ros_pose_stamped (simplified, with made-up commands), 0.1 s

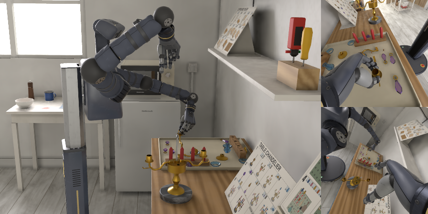R 220 -460 607, 0 0 -100, 50 87 0, 96, tips 15 -12 123, 24 106 124, 6 107 125, -10 40 66, -21 39 60. L 538 177 107, -40 15 -90, 8 99 13, 20, tips 15 -29 124, 24 -63 126, 6 -64 125, -10 -43 56, -22 -42 51. Base. Camera -219 -1787 829, 29 92 -26, 95 -30 1
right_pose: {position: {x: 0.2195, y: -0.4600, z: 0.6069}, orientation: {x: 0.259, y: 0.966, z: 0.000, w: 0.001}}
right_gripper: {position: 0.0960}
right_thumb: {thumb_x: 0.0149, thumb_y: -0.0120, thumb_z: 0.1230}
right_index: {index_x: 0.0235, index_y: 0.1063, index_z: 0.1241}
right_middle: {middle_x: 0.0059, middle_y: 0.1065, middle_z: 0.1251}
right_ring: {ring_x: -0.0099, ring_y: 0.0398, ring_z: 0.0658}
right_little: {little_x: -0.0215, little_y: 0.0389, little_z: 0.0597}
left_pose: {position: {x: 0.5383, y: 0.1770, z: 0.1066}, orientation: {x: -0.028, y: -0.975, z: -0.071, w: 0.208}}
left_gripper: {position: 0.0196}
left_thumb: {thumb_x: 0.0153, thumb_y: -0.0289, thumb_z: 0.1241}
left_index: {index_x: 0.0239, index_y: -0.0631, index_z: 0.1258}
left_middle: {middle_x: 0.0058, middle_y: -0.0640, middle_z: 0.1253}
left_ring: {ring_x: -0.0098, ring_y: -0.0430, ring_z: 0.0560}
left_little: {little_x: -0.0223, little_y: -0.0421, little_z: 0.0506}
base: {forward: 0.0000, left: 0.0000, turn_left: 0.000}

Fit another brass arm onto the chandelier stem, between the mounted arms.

right_pose: {position: {x: 0.2199, y: -0.4602, z: 0.6067}, orientation: {x: 0.259, y: 0.966, z: 0.000, w: 0.001}}
right_thumb: {thumb_x: 0.0150, thumb_y: -0.0120, thumb_z: 0.1229}
right_index: {index_x: 0.0237, index_y: 0.1059, index_z: 0.1239}
right_middle: {middle_x: 0.0059, middle_y: 0.1067, middle_z: 0.1251}
right_ring: {ring_x: -0.0100, ring_y: 0.0398, ring_z: 0.0653}
right_little: {little_x: -0.0209, little_y: 0.0389, little_z: 0.0593}
left_pose: {position: {x: 0.5384, y: 0.1769, z: 0.1073}, orientation: {x: -0.028, y: -0.975, z: -0.070, w: 0.207}}
left_gripper: {position: 0.0046}
left_thumb: {thumb_x: 0.0166, thumb_y: -0.0439, thumb_z: 0.1201}
left_index: {index_x: 0.0221, index_y: -0.0525, index_z: 0.1225}
left_middle: {middle_x: 0.0064, middle_y: -0.0578, middle_z: 0.1231}
left_ring: {ring_x: -0.0098, ring_y: -0.0431, ring_z: 0.0559}
left_little: {little_x: -0.0220, little_y: -0.0422, little_z: 0.0505}
base: {forward: 0.0000, left: 0.0000, turn_left: 0.001}
